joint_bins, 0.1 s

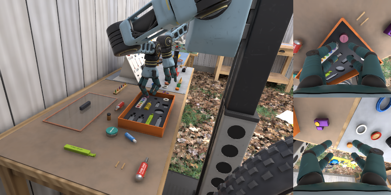R joints 70 80 -112 133 -113 78 -58, 222 -312 85, -28 -13 -95, 43 -90 0, 48, tips 19 -32 131, 19 32 131, -19 32 131, -19 -32 131. L joints 60 -8 -101 82 -115 84 -39, 288 -110 58, -6 8 -100, -69 -72 -2, 27, tips 18 21 131, 19 -21 131, -19 -20 131, -19 20 131. Torso joints 757. Base. Camera 36 707 422, 28 -86 -42, -94 -34 8

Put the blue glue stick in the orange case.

128 128 128 128 128 128 128 110 128 128 128 128 128 128 128 128 128 128 128 128 129 144 127 147 126 127 134 58 128 127 128 128 129 128 128 129 127 128 127 127 128 128 128 128
